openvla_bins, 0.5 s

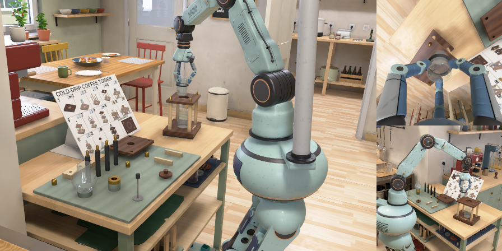R -26 -208 1746, -3 94 33, -100 -6 6, 41, tips 0 -28 146, 25 15 146, -25 15 146. Base. Camera 657, 4 -94 -33

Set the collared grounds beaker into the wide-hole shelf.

135 123 172 127 147 135 48 128 128 128 128 128 128 128 128 128 128 128 128
